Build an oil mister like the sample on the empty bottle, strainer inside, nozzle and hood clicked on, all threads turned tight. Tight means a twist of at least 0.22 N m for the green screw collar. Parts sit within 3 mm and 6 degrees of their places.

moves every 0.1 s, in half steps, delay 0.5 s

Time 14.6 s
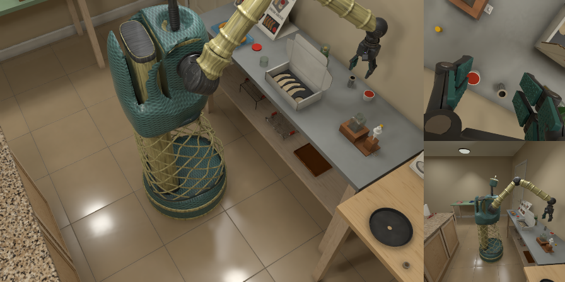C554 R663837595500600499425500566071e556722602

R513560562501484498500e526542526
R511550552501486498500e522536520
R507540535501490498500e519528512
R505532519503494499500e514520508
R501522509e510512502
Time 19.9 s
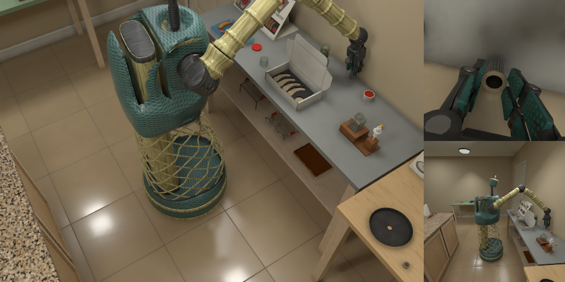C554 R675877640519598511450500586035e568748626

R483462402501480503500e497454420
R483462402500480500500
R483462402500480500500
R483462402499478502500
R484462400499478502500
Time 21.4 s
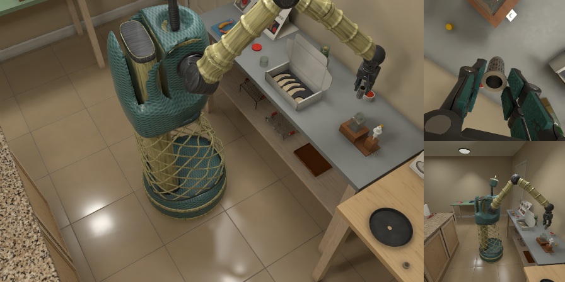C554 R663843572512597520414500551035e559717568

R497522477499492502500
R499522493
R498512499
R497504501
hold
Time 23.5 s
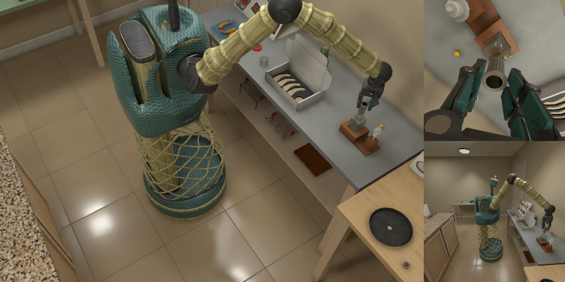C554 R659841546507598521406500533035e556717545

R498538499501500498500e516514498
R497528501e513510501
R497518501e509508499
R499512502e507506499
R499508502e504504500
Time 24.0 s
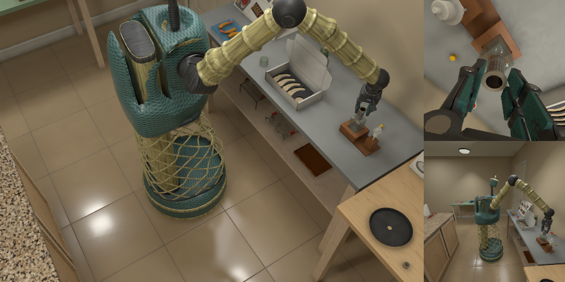C554 R659850546507598521406500533035e560720543

Re503504499
R501508503
hold
hold
R500500500
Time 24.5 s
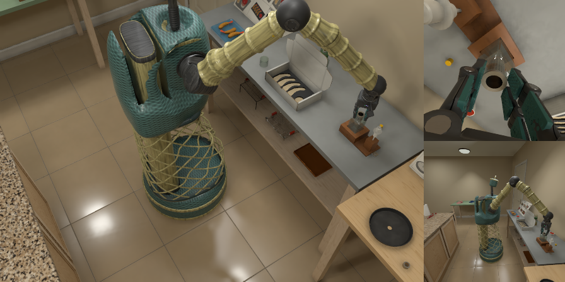C554 R659857546508597521406500533035e564723543

hold
hold
hold
R499500502500500500515
hold
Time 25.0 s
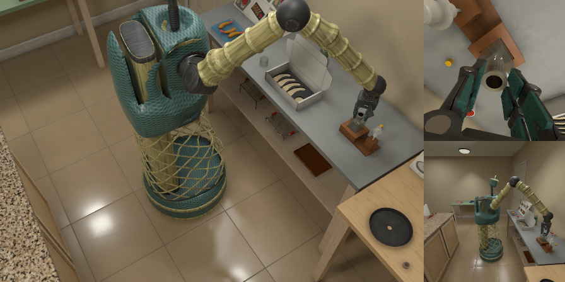C554 R659858546508597521406500534035e564723543

hold
hold
R499498502
R499488502
R499476502498498499500
R502452496497496501500
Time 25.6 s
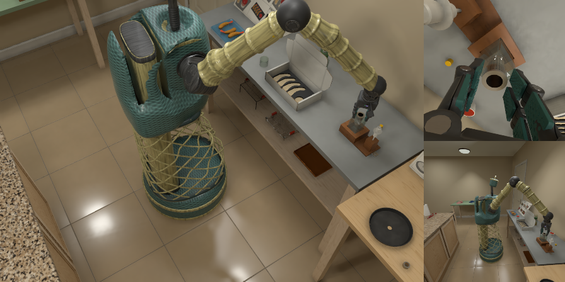C554 R660858546508597521406500533049e564723543

R508428486495490502497
R528434460488476502500
R548462431481460503496e528524501
R556486424479456504500
R552494433481460503500
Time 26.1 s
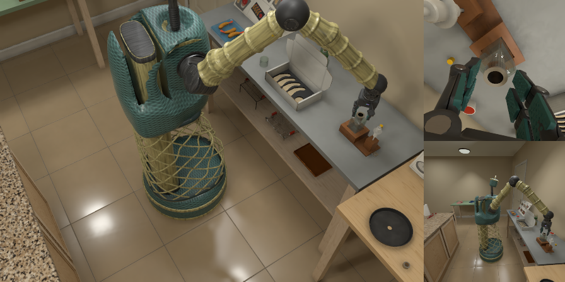C554 R660854546507598520405500532050e562722543

R534498451484468502500
R520506469487478499500
R511512485492486499500
R504514495
R500510500498498499500
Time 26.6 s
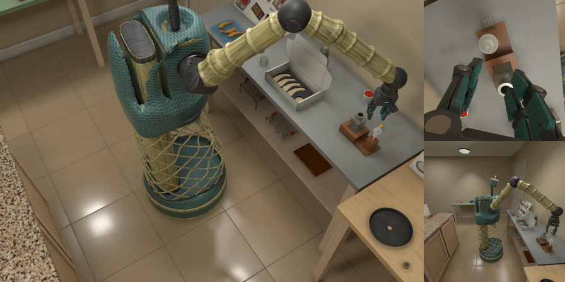C554 R670842531501600508400500503045e565724543

hold
hold
hold
hold
hold
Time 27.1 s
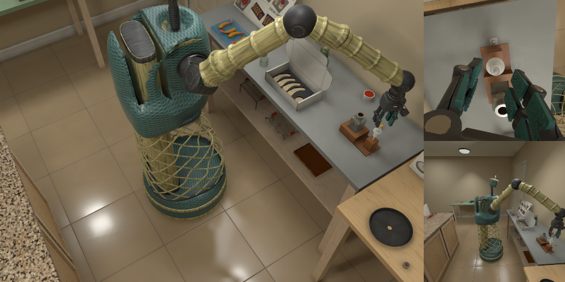C554 R675845525500600501401500488045e570729542

R498498499
R498498499
hold
hold
R500510500
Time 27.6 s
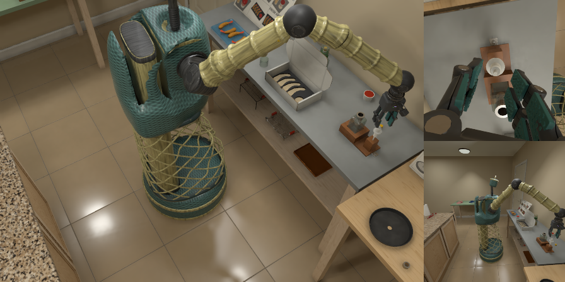C554 R675845525500600500401500488045e570729542

R498522499500500500496
R498536499
R498544499500500500496
R499540502
R499530502
R499516502
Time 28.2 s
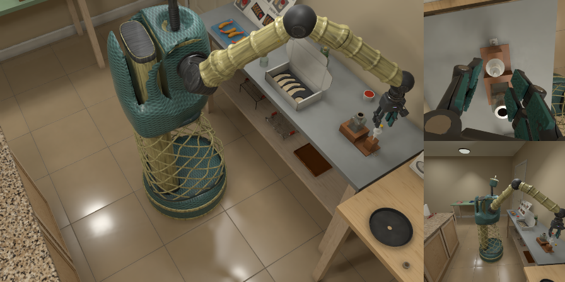C554 R675846525500600500401500488045e570730542

R497508501
hold
hold
R499498502498500499470
hold
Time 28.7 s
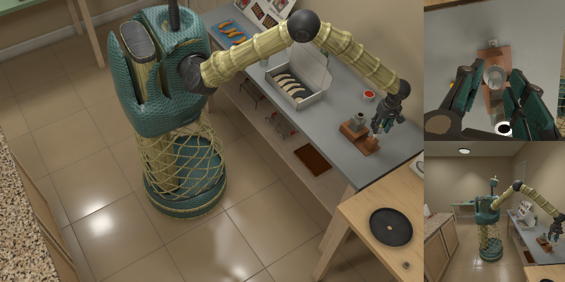C554 R675856524500600500401500488039e574734541

hold
hold
hold
hold
hold
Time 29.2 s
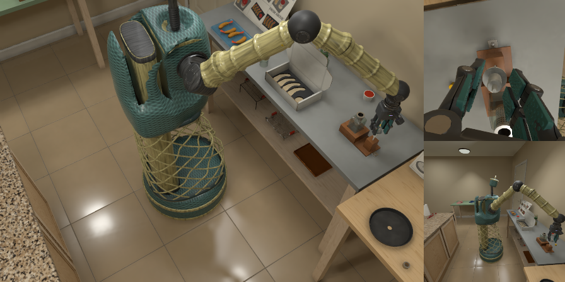C554 R674857524500600500401500488039e574734541

hold
R499486502e496494505
R499468502e489486506
R497440501e481476505
R497418501e471468503
R496404505500498500500e467466506
R492402514500494500500e462464508
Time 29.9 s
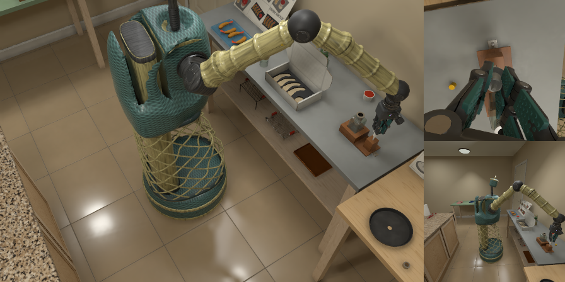C554 R674857524500600500401500488016e574734541

R476414536500478500500e456458507
R463428558500462500500e448454506
R456436568499454502500e446456503
R453442569499452502500e448462500
R459456561501456503500e456470497
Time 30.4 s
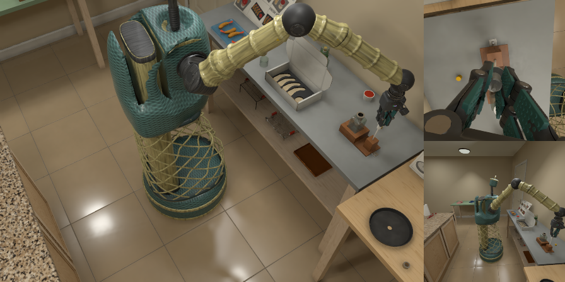C554 R674840525501600500401500487016e568727543

R467472551502464501500
R482500532502476501500
R491522516501484503500
R498524506500490500500
R499514502500496500500
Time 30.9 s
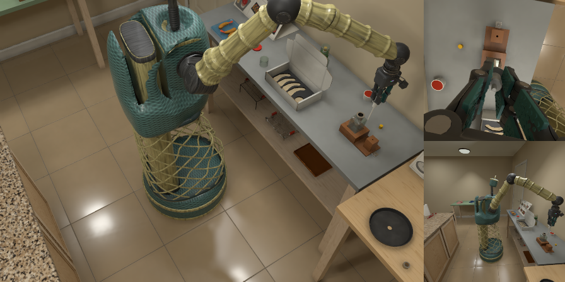C554 R665820539501600499411500455016e553715544

hold
R497498501
hold
hold
R500514500
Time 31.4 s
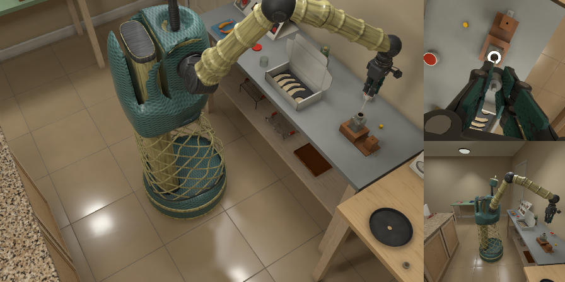C554 R660820547500600500423500436016e550713543

R502530501
R502548501
R500562500
R500564500
R499564502
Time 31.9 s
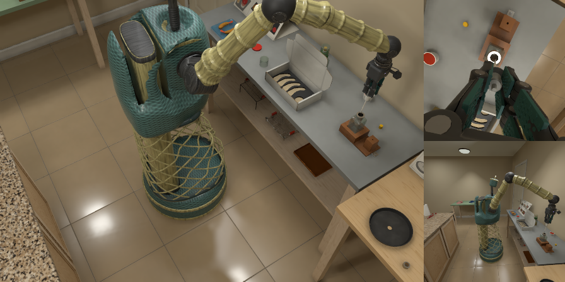C554 R660821547500600500423500436016e550713542

R499564502e526518505
R497564501e526520506
R497556501e523518501
R498544499e520516500
R500530500
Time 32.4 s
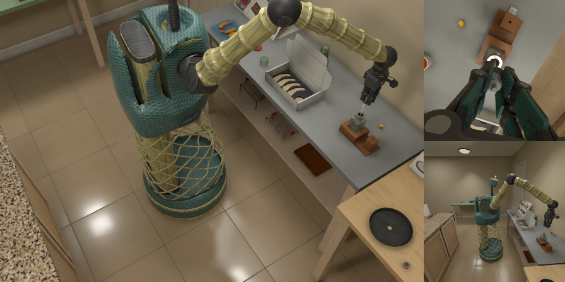C554 R660835547500600500423500436016e556717542

R499522502
R499514502
R497510501
hold
hold
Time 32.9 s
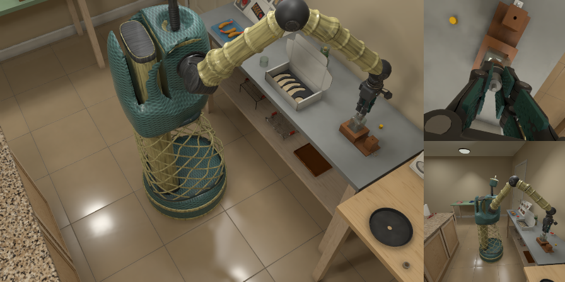C554 R660851547500600500423500436016e563722542

R499504502
hold
R500500500500500500500
hold
hold
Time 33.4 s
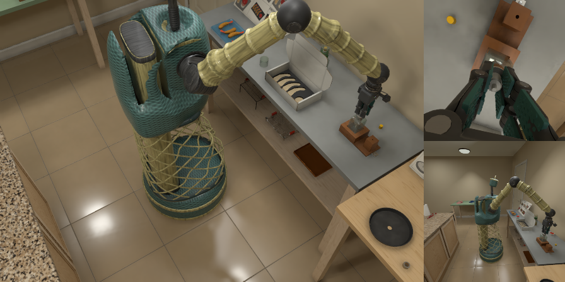C554 R660855547500600500423500436016e564724542

hold
R499500502500500500520
hold
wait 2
R497496501
R497488501
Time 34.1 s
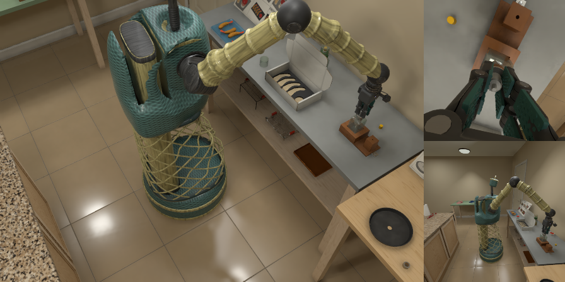C554 R660855547501600500423500436016e564724542

R497474501
R499448513
R499426528500498500504
R499438560
R500470593499496502503
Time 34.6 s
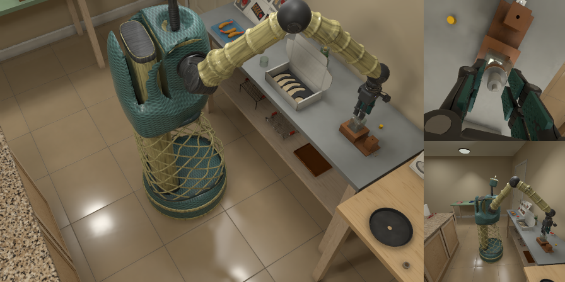C554 R660855547500600500423500436036e564724542

R501490611499494502500e504494567
R500496613500494500500e503494571
R490494611500496500500
R483490608500496500505
R478492608500496500500
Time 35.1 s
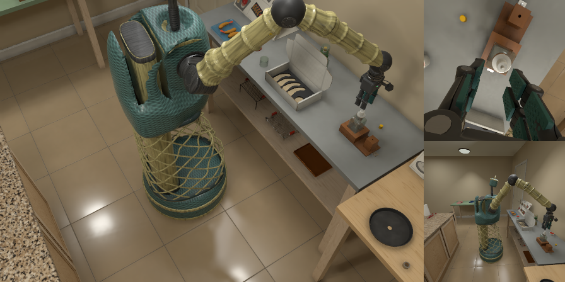C554 R660841553501600500424501435040e558718545

R472494608502494501500
R466494605503494499503e481490555
R462490601501494498506
R457490601500494500500
R454492600
